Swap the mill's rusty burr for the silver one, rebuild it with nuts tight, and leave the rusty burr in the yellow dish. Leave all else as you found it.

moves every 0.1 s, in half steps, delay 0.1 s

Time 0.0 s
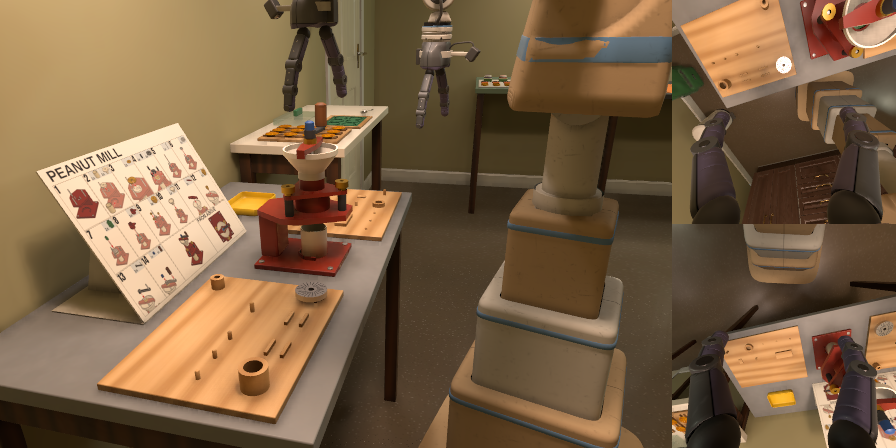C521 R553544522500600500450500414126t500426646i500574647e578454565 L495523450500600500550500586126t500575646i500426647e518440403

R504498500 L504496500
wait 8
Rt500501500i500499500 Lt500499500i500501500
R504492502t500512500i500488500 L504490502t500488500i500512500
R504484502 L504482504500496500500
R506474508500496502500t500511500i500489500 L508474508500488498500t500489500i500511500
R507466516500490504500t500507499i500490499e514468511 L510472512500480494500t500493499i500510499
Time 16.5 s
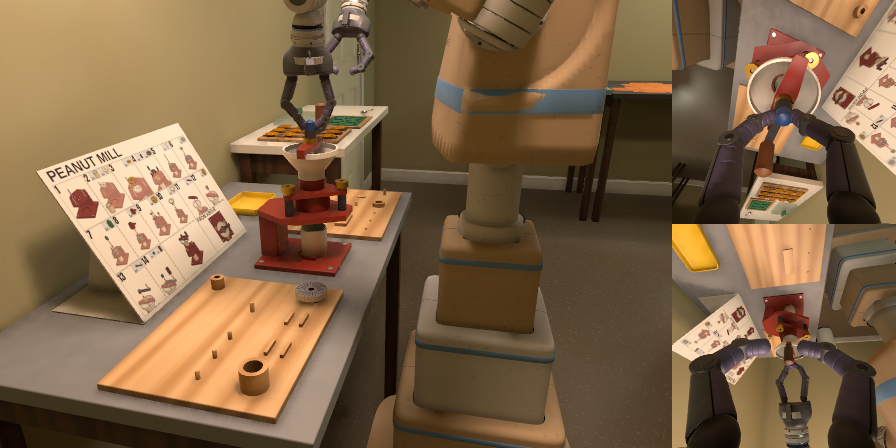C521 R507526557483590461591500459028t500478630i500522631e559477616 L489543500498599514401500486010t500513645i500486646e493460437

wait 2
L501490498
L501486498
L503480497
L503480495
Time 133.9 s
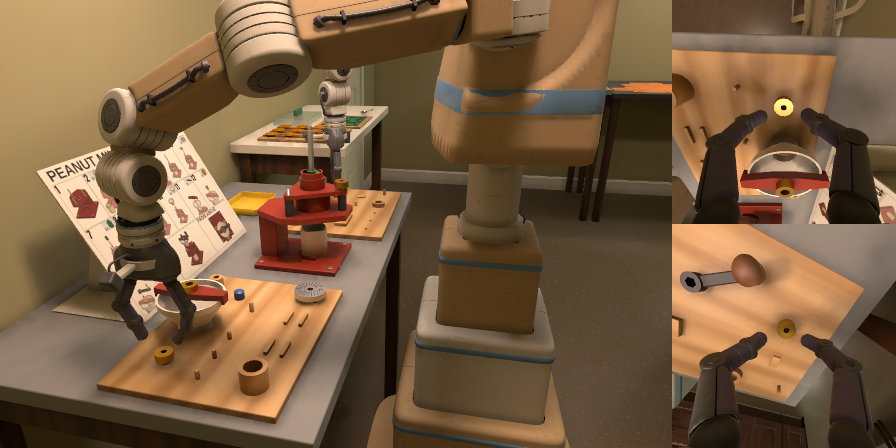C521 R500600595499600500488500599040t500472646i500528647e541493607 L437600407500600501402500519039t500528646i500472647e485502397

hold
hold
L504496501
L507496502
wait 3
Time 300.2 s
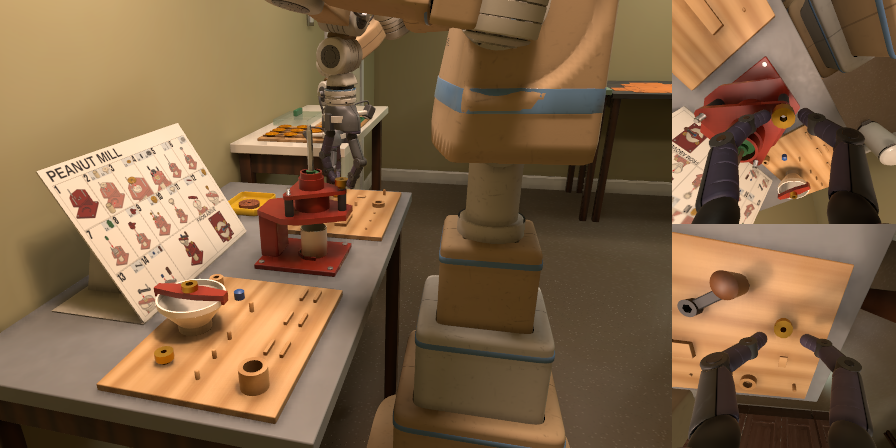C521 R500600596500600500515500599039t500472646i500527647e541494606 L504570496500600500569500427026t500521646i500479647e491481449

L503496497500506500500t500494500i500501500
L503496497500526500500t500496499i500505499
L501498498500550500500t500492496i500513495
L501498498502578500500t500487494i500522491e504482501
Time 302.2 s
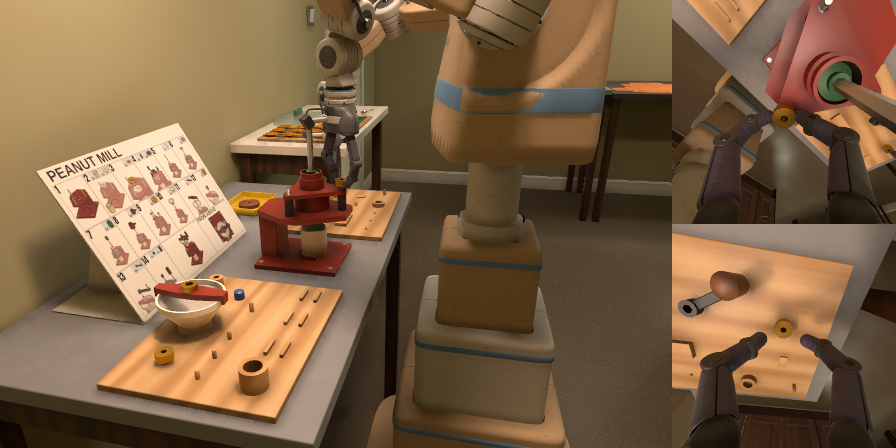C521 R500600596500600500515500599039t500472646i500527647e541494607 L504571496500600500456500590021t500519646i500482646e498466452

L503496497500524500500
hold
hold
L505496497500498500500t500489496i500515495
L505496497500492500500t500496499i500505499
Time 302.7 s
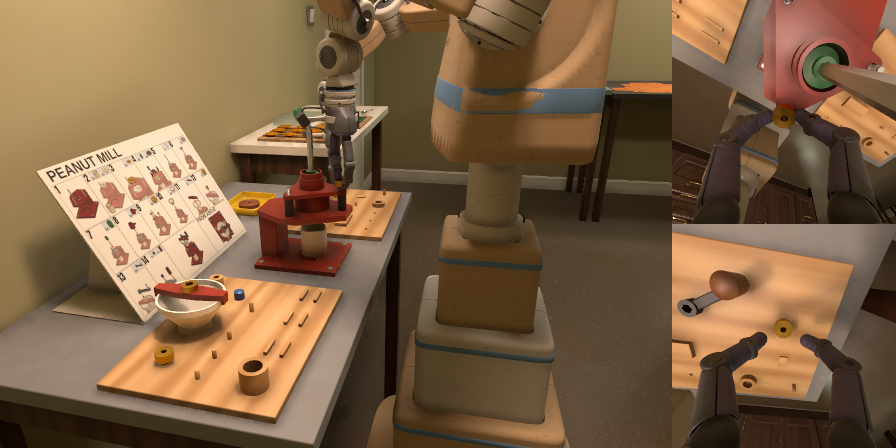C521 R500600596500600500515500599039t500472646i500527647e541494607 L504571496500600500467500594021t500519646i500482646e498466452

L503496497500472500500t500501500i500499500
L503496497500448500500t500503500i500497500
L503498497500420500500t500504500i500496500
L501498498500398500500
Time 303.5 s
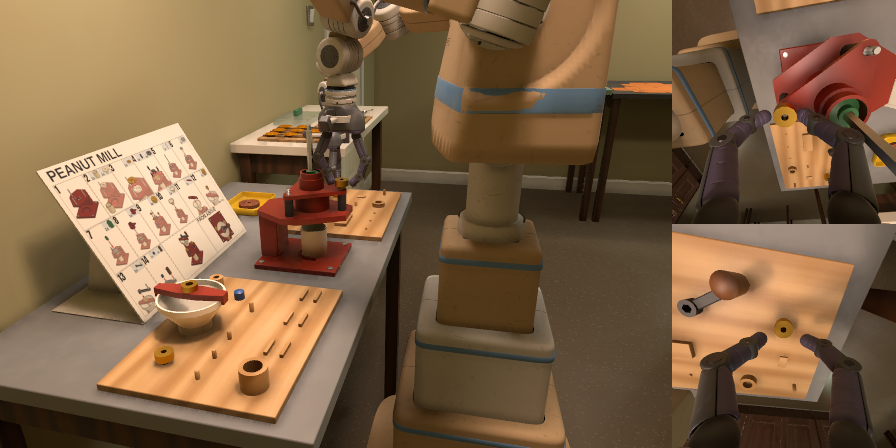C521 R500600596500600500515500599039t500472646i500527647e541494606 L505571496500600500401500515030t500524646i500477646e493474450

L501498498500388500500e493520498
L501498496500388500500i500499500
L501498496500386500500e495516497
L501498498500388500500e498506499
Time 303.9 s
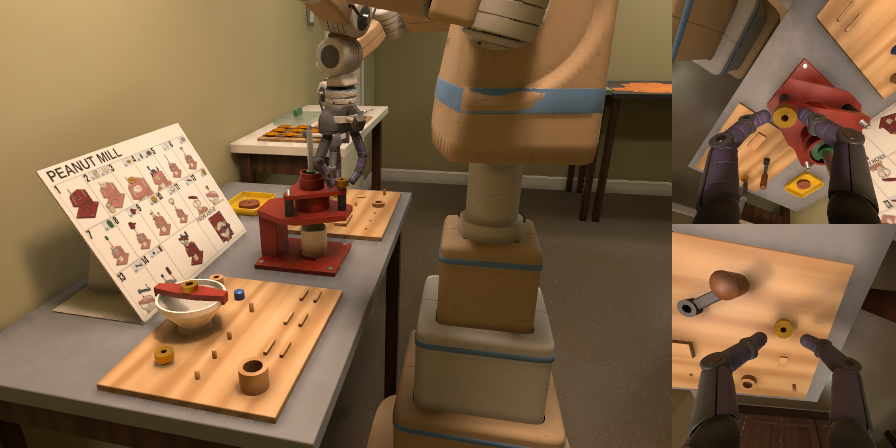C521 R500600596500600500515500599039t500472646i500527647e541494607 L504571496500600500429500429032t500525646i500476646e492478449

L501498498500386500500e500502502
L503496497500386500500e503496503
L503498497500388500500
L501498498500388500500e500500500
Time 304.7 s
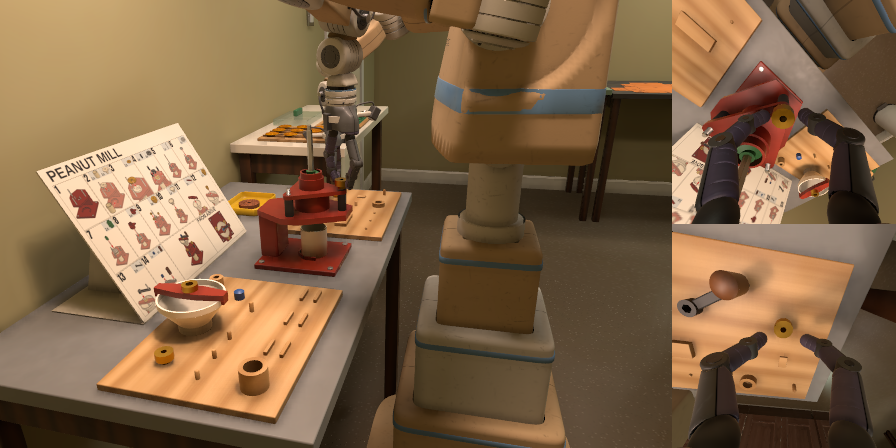C521 R500600596500600500515500599039t500472646i500527647e541494606 L504571496499600500568500427032t500525646i500476646e491480449

hold
hold
Lt500495500i500505500
L503498497500502500500
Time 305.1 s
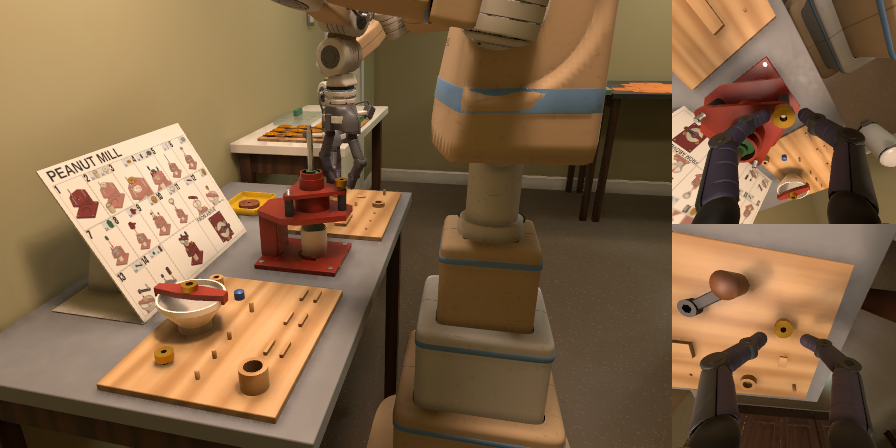C521 R500600596500600500515500599039t500472646i500527647e541494606 L504571496500600500569500428032t500525646i500476646e491480449

Lt500495500
L501498498500506500500t500495500i500501500
L501498498500526500500t500499499i500502499
L501498498500550500500t500494498i500510497
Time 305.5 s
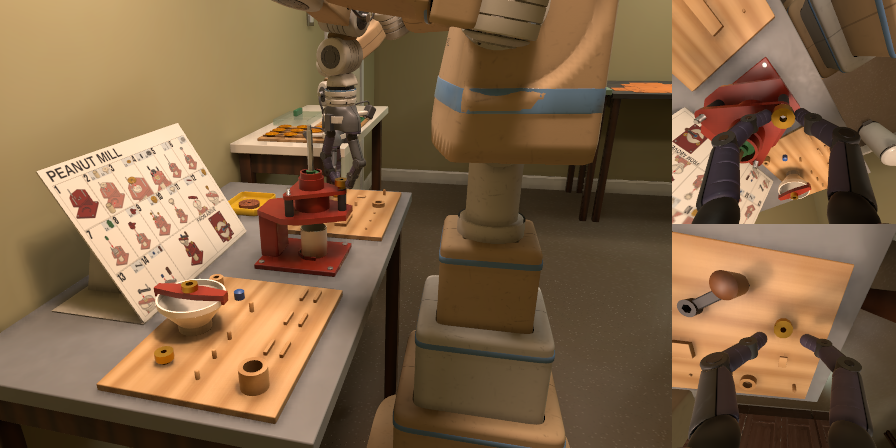C521 R500600596500600500515500599039t500472646i500527647e541494606 L504571496500600500566500425024t500520647i500479647e491480449

L501498498500578500500t500489496i500517494
L501496498500600502500t500486495i500521492e510476508
L503496497500610502500
L503496497500612500500t500486494i500520492
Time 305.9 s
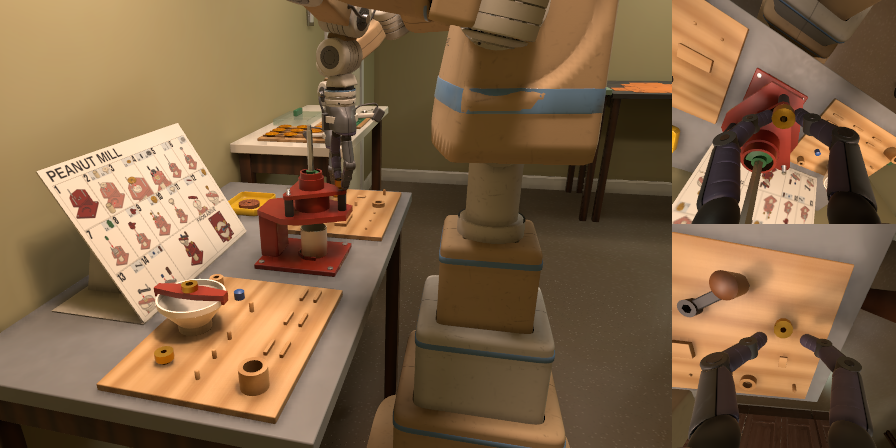C521 R500600596500600500515500599039t500472646i500527647e541494606 L504571496499600500510500401020t500519646i500482646e493475450

L501496498500612500500e510478506
L501496498500614500500
L503496497500612500500
L503496497500614500500e515476509
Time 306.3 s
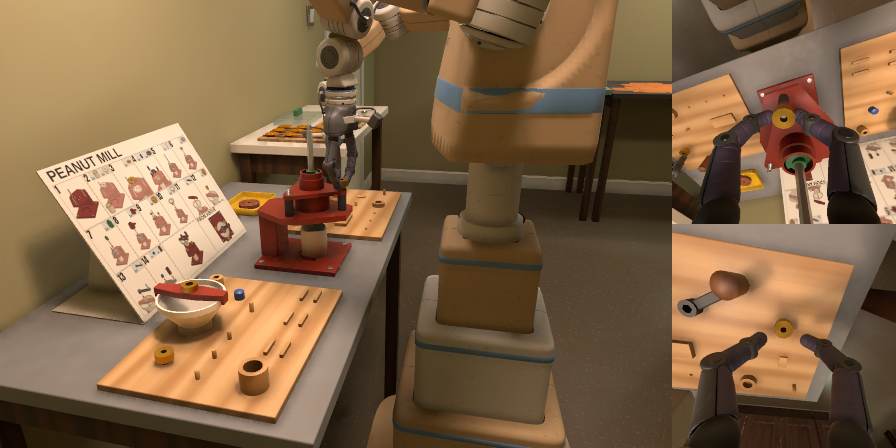C521 R500600596500600500515500599039t500472646i500527647e541494606 L504571496500600500433500426020t500518646i500482646e495471451

L503496497500612500500
L503496497500612500500
L504498499500612500500e508492506
L503496497500612500500
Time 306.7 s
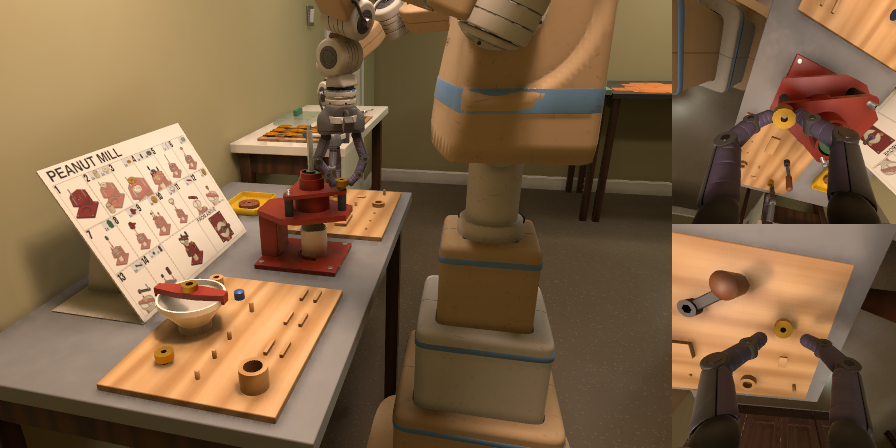C521 R500600596500600500515500599039t500472646i500527647e541494607 L504571496500600500400500500020t500519646i500482646e497467452

L503496497500612500500e500500500
L504498499500612500500
L504496499500614500500e498504500
L503496497502604500500
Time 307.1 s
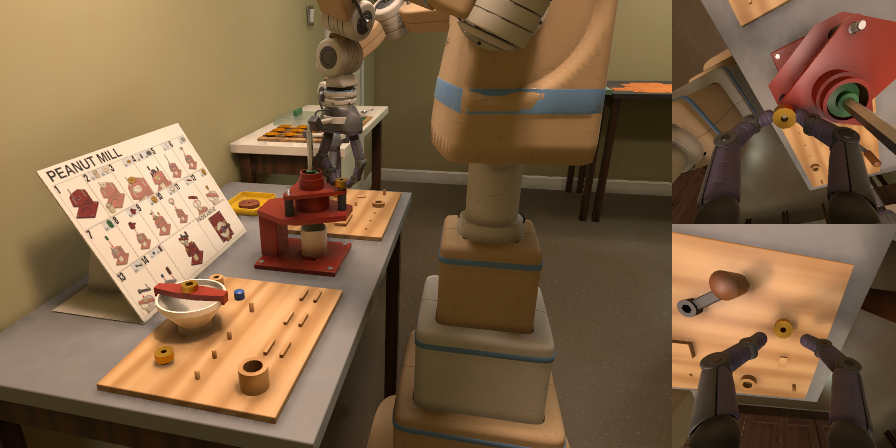C521 R500600596500600500515500599039t500472646i500527647e541494607 L504571496500600500433500574020t500519646i500482646e498466453

L503498497502564500500
L503496497500524500500
hold
hold
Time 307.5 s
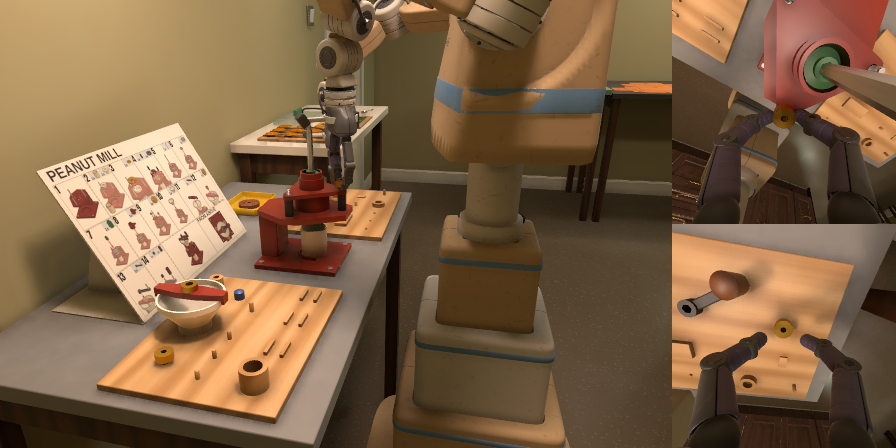C521 R500600596500600500515500599039t500472646i500527647e541494607 L504571496500600500467500594020t500519646i500482646e498465453

L505496497500496500500t500488496i500514495
L505496497500490500500t500496499i500505499
L503498497500472500500t500501500i500499500
L503498497500450500500t500503500i500497500
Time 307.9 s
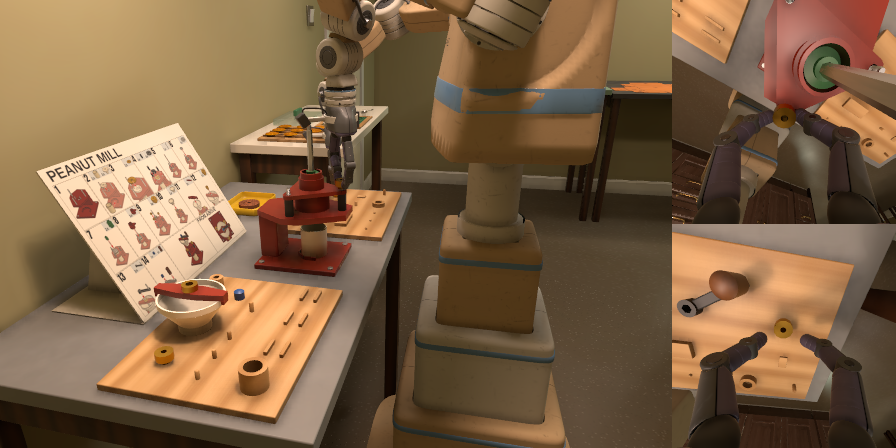C521 R500600596500600500515500599039t500472646i500527647e541494607 L504571496500600500462500593021t500520646i500482646e498466453

L503498497500422500500t500504500i500496500
L501498498500398500500
L500498498500388500500
L501498498500386500500
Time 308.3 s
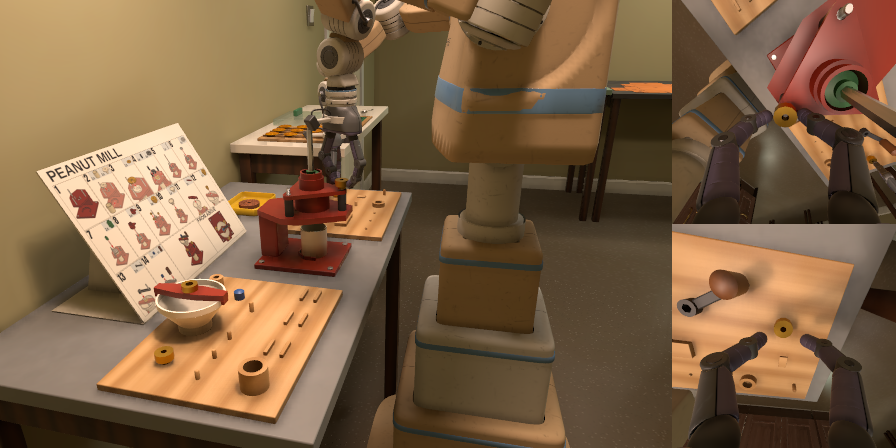C521 R500600596500600500515500599039t500472646i500527647e541494606 L505571496500600500416500554029t500524646i500478646e495471451

L501498498500388500500i500498500e490518494
L499498496500390500500t500501500
L501498498500388500500
L503498497500388500500t500501500
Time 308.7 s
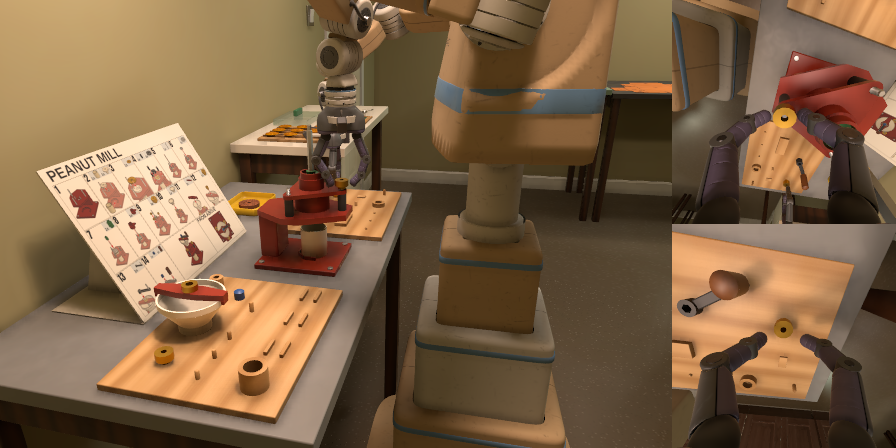C521 R500600596500600500515500599039t500472646i500527647e541494606 L504571496500600500403500474031t500524646i500476646e493475450

L501498498500386500500
L501498498500388500500e495512497
L501498498500388500500e500498500
L503496497500388500500
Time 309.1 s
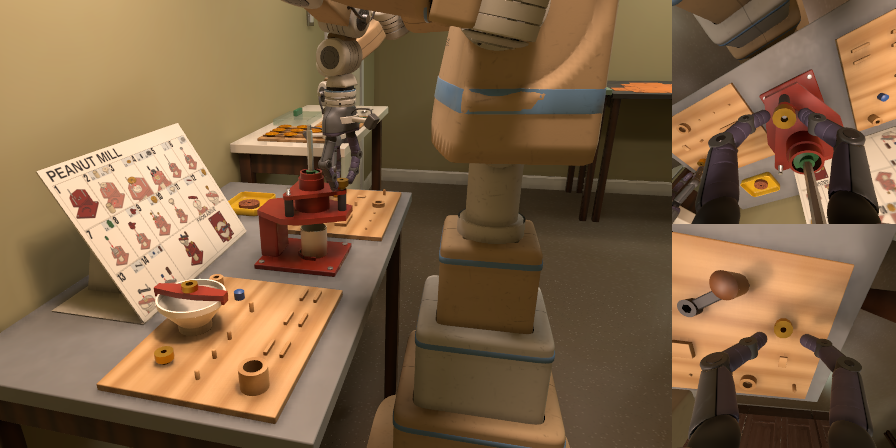C521 R500600596500600500515500599039t500472646i500527647e541494607 L504571496500600500455500411032t500525646i500476646e492478449

L503496497500388500500e500498500
L501498498500386500500
L501498498500386500500
L501498498500394500500e500504502
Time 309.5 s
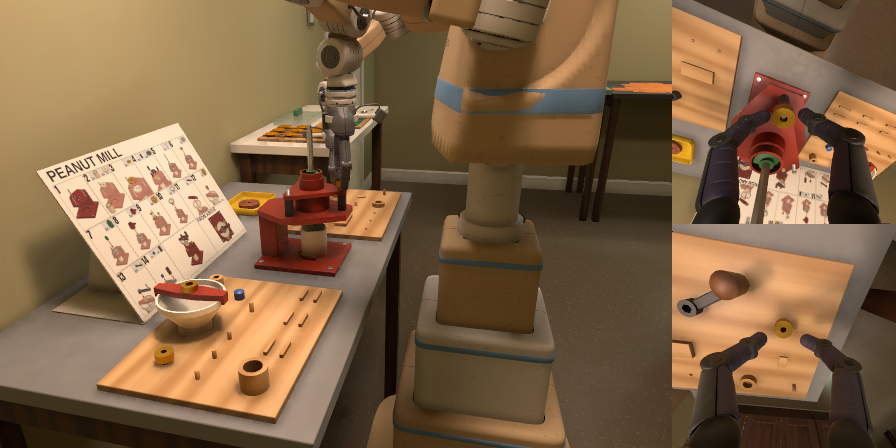C521 R500600596500600500515500599039t500472646i500527647e541494606 L504571496500600500535500406032t500525646i500476646e491480449

L501498496500434500500
hold
L503498497500496500500
hold
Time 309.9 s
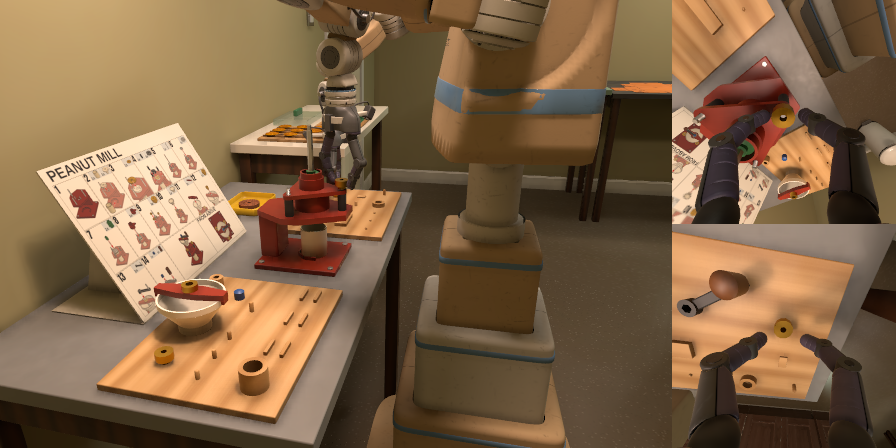C521 R500600596500600500515500599039t500472646i500527647e541494607 L504571496500600500569500428032t500525646i500476646e491479449

hold
Lt500495500i500505500
L501498498502502500500
Lt500495500
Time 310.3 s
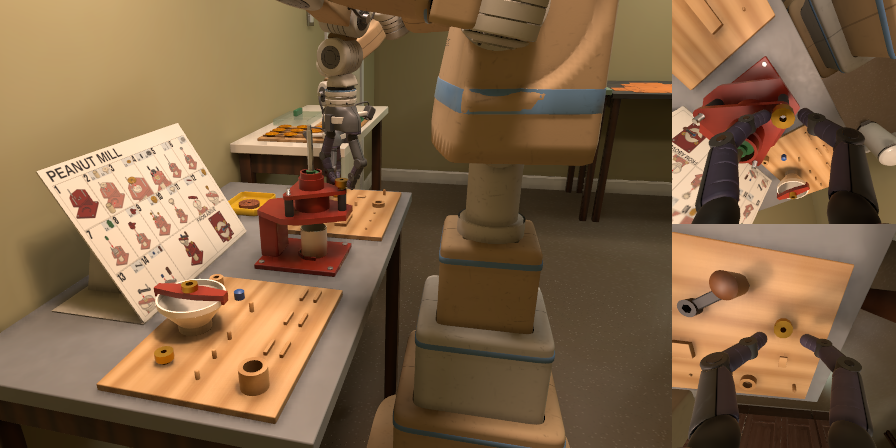C521 R500600596500600500515500599039t500472646i500527647e541494607 L504571496500600500569500428027t500522646i500478647e491479449

L503498497500508500500t500495500i500499500
L503496497500526500500t500496499i500505499e505488505
L501496498500548500500t500492497i500514495
L500498498500576502500t500488494i500523491
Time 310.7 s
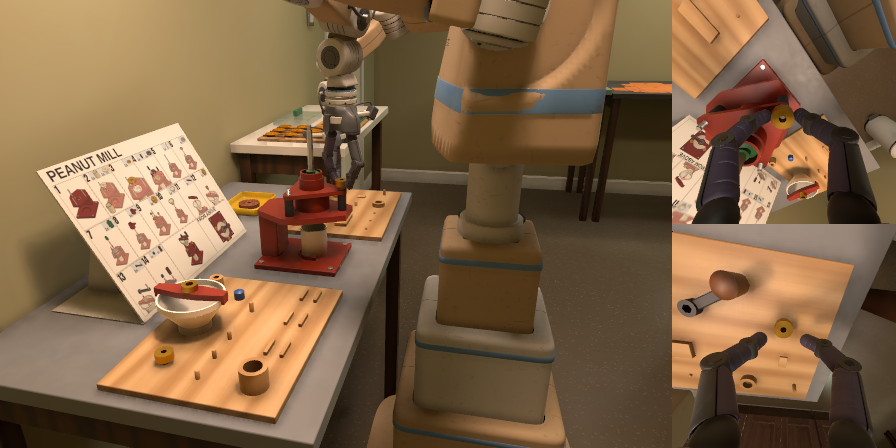C521 R500600596500600500515500599039t500472646i500527647e541494607 L505571496500600500554500416023t500519646i500479647e492477449

L501498498500600502500t500487494
L501498498500610500500t500486494i500520492
L501496498500612500500t500486495e512474507
L501496498500614500500
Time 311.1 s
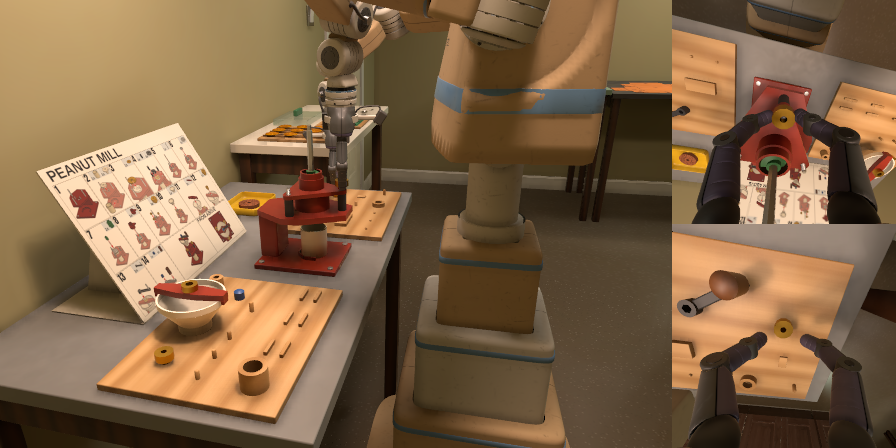C521 R500600596500600500515500599039t500472646i500527647e541494606 L504571496500600500480500402021t500519645i500481646e494473450

L503498497500614500500
L504498499500614500500
L504496499500610500500e515476509
L504496499500612500500
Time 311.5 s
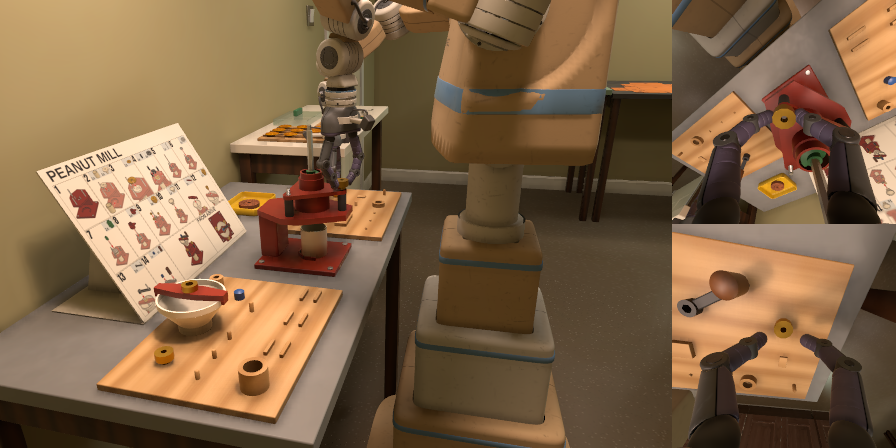C521 R500600596500600500515500599039t500472646i500527647e541494607 L504571496500600500414500449020t500519646i500482646e496468452

L504498499500614500500e507490504
L504498499502614500500
L504496499502610500500e500500500
L504496499500612500500e498504500
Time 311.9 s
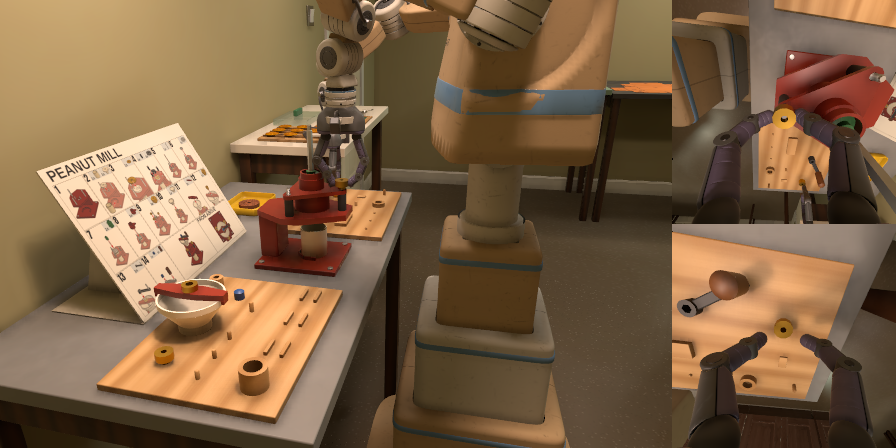C521 R500600596500600500515500599039t500472646i500527647e541494607 L504571496500600500405500531020t500519646i500482646e498466453

L504498499500612500500e499506502
L504498499500612500500
L506498499500604500500e498504500
L506496499500566500500
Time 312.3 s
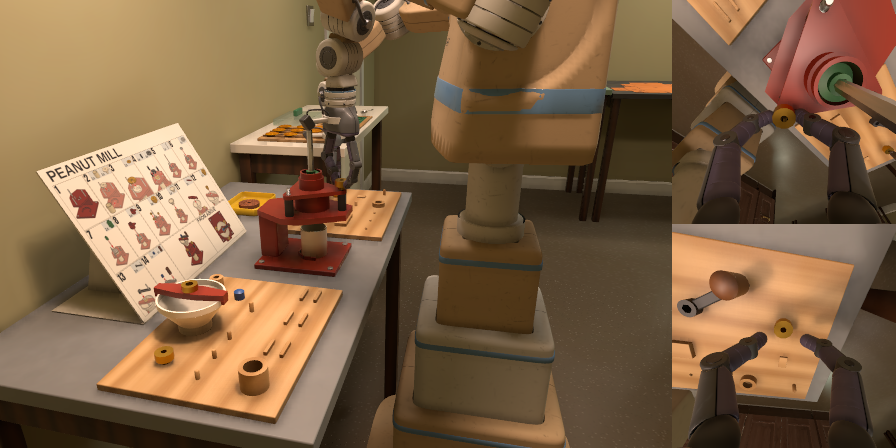C521 R500600596500600500515500599039t500472646i500527647e541494607 L504571496499600500457500590020t500519646i500482646e498466453

hold
L505498497502504500500
hold
hold
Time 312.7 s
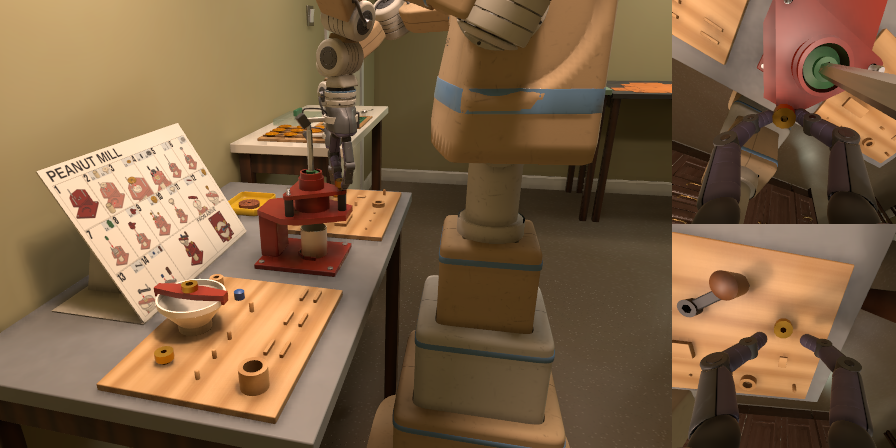C521 R500600596500600500515500599039t500472646i500527647e541494607 L504571496499600501467499594020t500519646i500482646e498466452

L506496499500496498500t500489496i500514495
L506496499500492498500t500496499i500505499
L506498499500474500500t500501500i500499500
L505498497500450500500t500503500i500497500
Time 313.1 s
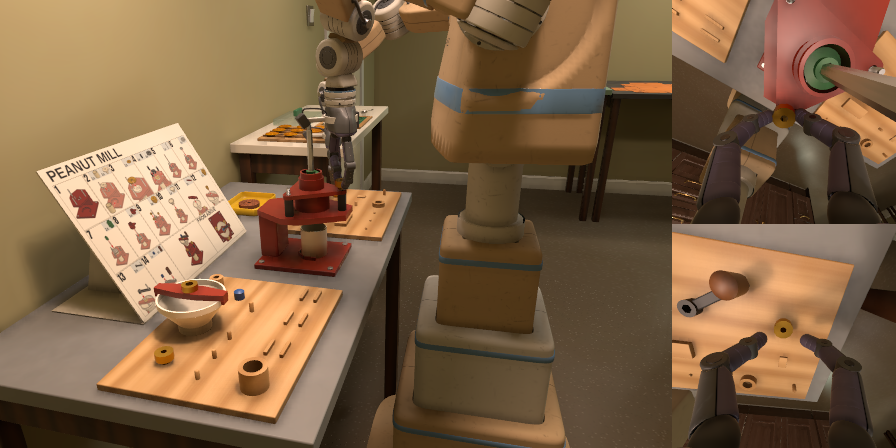C521 R500600596500600500515500599039t500472646i500527647e541494607 L504571496500600500459500591023t500520646i500481646e497467452

L503498497500420500500t500504500i500496500
L501498498500396500500
L501498496500388500500i500498500
L501498496500388500500
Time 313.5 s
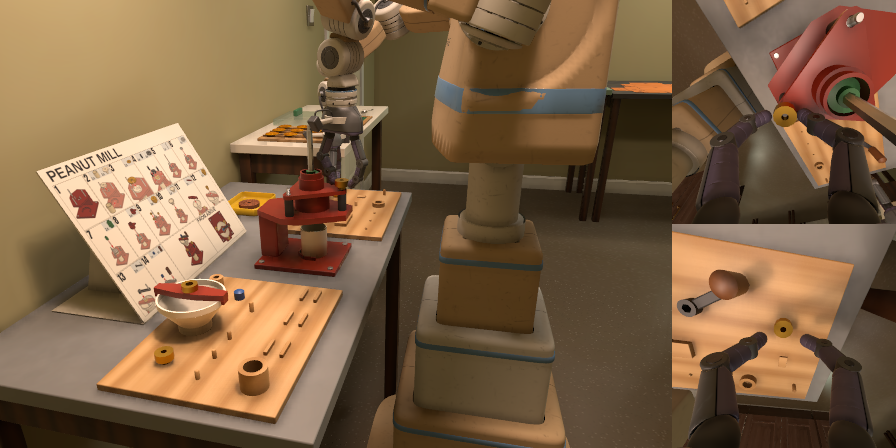C521 R500600596500600500515500599039t500472646i500527647e541494606 L505571496500600500411500545030t500524646i500477646e494472451

L501498498500388500500t500501500i500499500
L501498498500388500500e493520498
L501498498500388500500
L501498498500388500500i500499500
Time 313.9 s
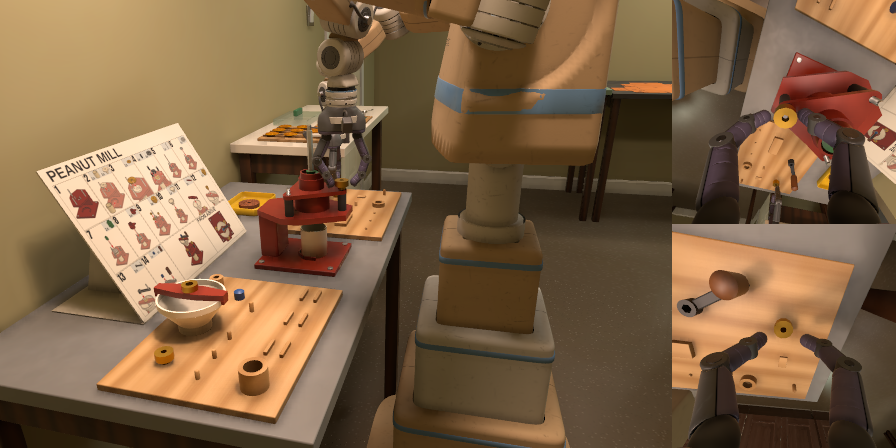C521 R500600596500600500515500599039t500472646i500527647e541494607 L505571496500600500407500464031t500525646i500477646e492476450

L501498498502386500500e496518499
L501498498502386500500e500504502
L501498498500390500500
L503498497500388500500e500502502
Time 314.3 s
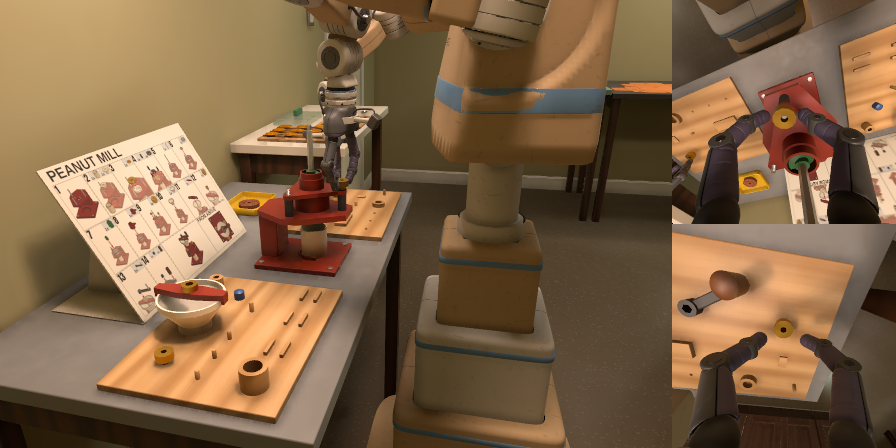C521 R500600596500600500515500599039t500472646i500527647e541494606 L504571496500600500464500407032t500525646i500476646e492479449

L503498497500386500500
L501496498500388500500e500500500
L501498498502388500500e500498498
L501498498502396500500
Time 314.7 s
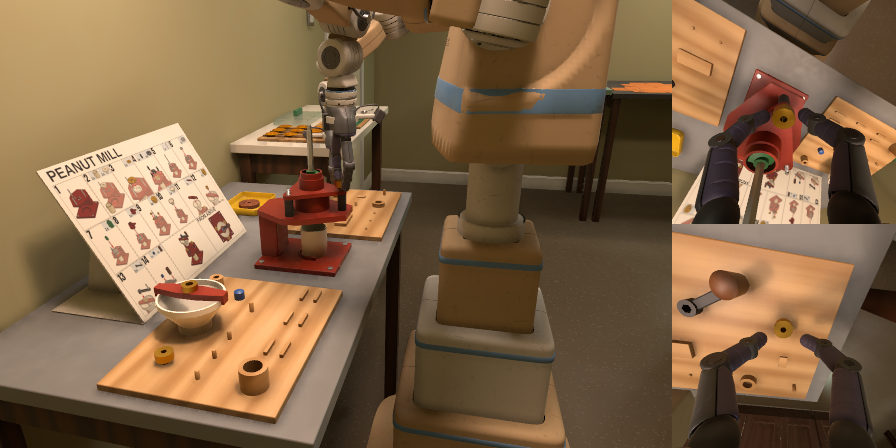C521 R500600596500600500515500599039t500472646i500527647e541494607 L505571496500600500546500411032t500525646i500476646e492479449

L501496498500436500500
L501498498500474500500
L503498497
hold
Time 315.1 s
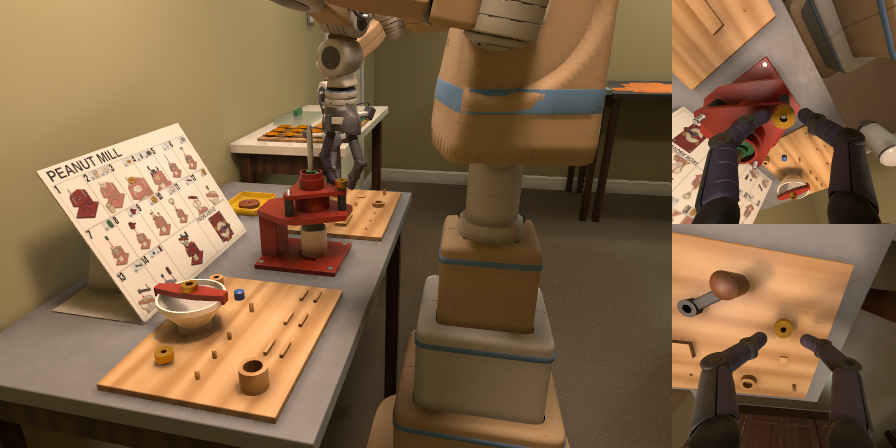C521 R500600596500600500515500599039t500472646i500527647e541494607 L505571496500600500569500428032t500525646i500476646e491480449

Lt500495500i500505500
hold
L501496498500502500500t500495500
Lt500495500i500499500
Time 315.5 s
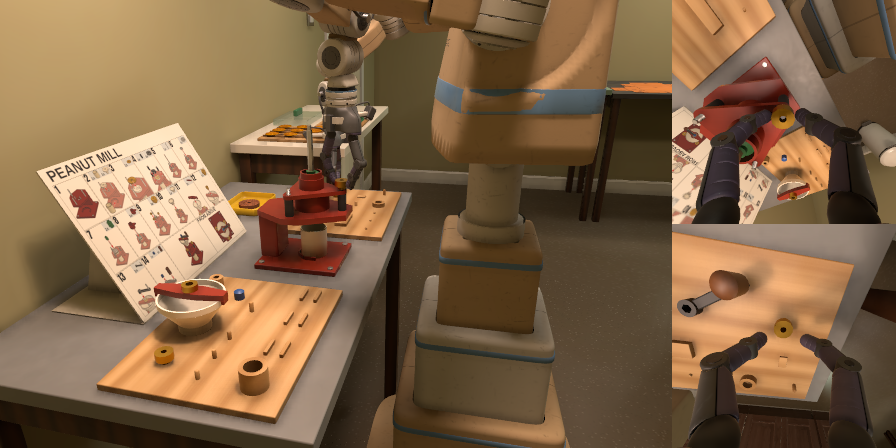C521 R500600596500600500515500599039t500472646i500527647e541494607 L505571496500600500569500427025t500520646i500478647e491480449

L501498496500506500500t500499500i500501500
L501498496500526500500t500495498i500509497
L501498498500550500500t500491496i500517494
L501498498500578500500t500487495i500521492e508480506
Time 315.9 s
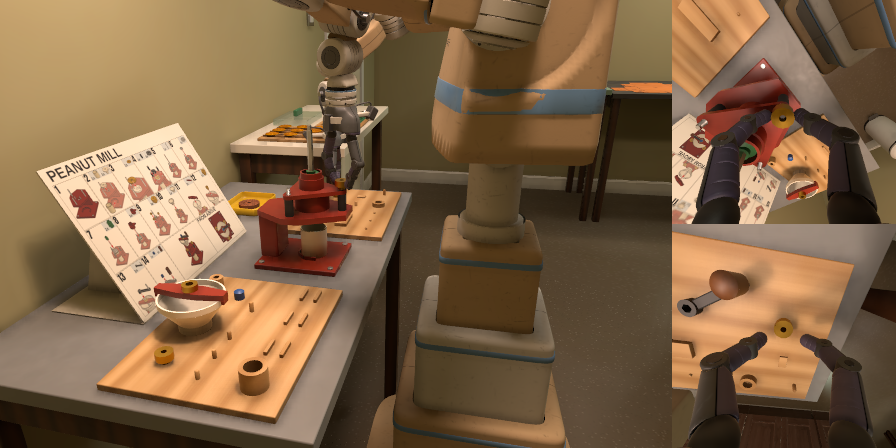C521 R500600596500600500515500599039t500472646i500527647e541494607 L505571496500600500554500416023t500519646i500479646e491480449

L501496498500600500500i500519493
L501496498500610500500t500487495i500520493
L501496498500612500500t500486494i500520492
L501496498500612500500e510478506
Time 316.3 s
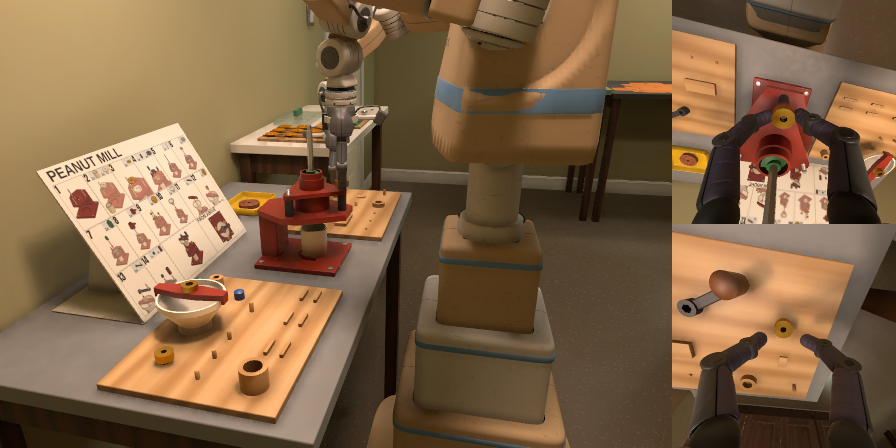C521 R500600596500600500515500599039t500472646i500527647e541494606 L504571496500600500480500402022t500519646i500480646e493475450

L501496498502614500500
L504498499502612500500e515474509
L504496499500614500500
L504496499500614502500
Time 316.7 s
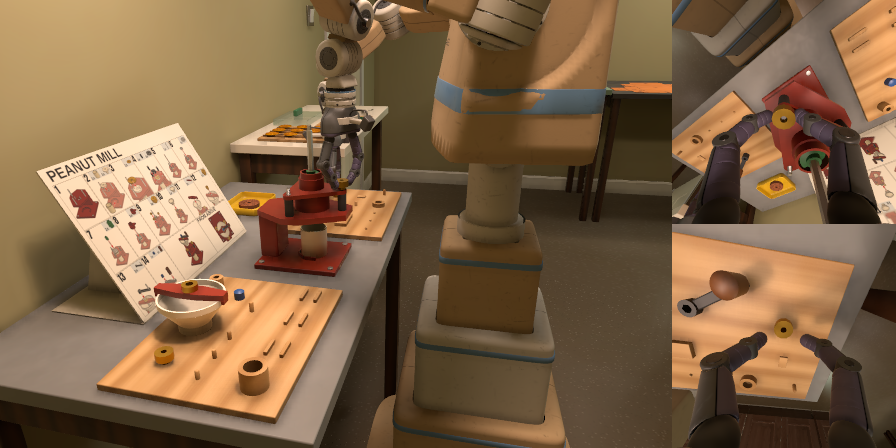C521 R500600596500600500515500599039t500472646i500527647e541494607 L504571496500600500413500450022t500519646i500481646e496469452

L504496499500612500500
L504496499500614500500e505494505
L504496499502612500500
L503496497502614500500e498502499
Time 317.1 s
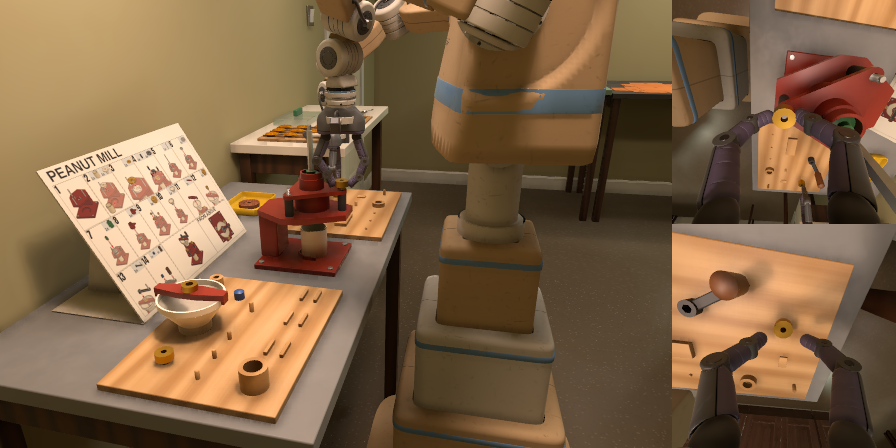C521 R500600596500600500515500599039t500472646i500527647e541494607 L504571496500600500405500530022t500520646i500481646e498467452

L504496499500612500500
L504498499500612500500e500504502
L505496497500604500500
L505496497500564500500
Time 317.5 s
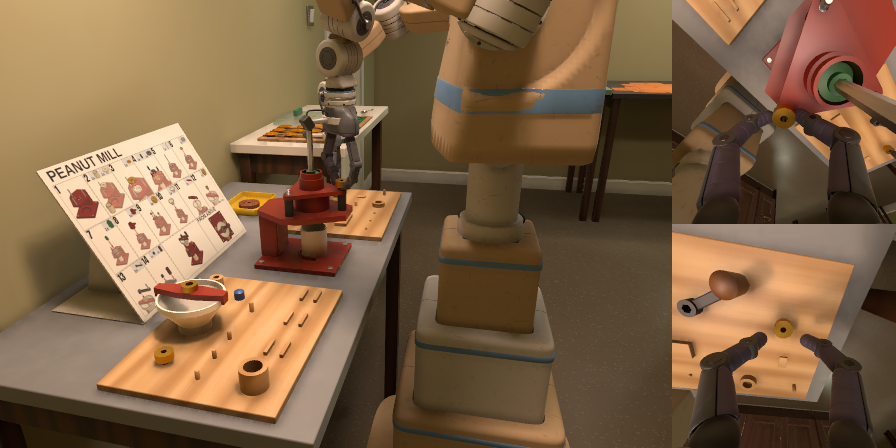C521 R500600596500600500515500599039t500472646i500527647e541494607 L504571496500600500456500590022t500520646i500481646e498466453

L505498497500526500500
L505496497
hold
Lt500489496i500514495
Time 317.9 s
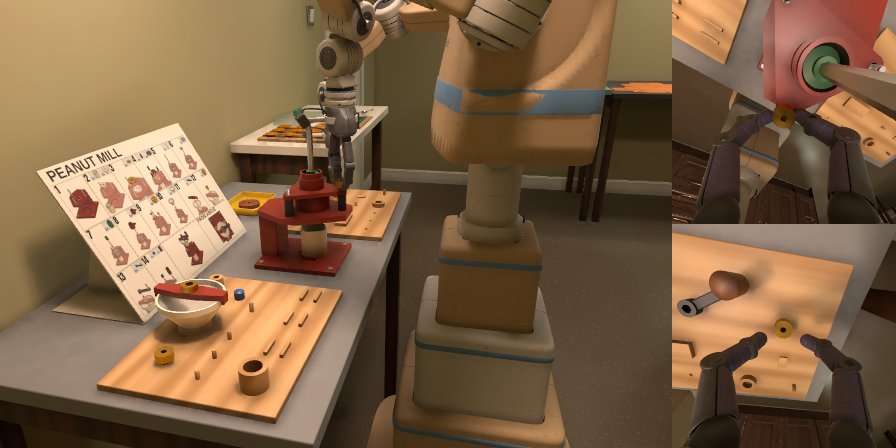C521 R500600596500600500515500599039t500472646i500527647e541494607 L504571496500600500467500594022t500519646i500481646e499465453

L505496497500496500500t500496499i500505499
L505496497500490500500t500501500i500499500
L503498497500472500500t500503500i500497500
L503498497500450500500t500503500i500496500
L501498498500422500500i500497500
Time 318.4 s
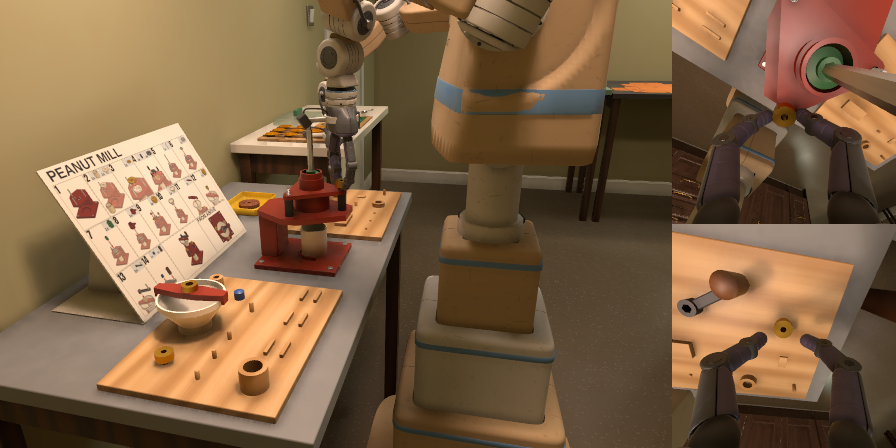C521 R500600596500600500515500599039t500472646i500527647e541494607 L505571496500600500454500589026t500522646i500479646e498467453

L501498498502400500500
L499498496502388500500t500501500i500499500
L501498496500388500500t500501500i500499500
L501498498500386500500e491522498
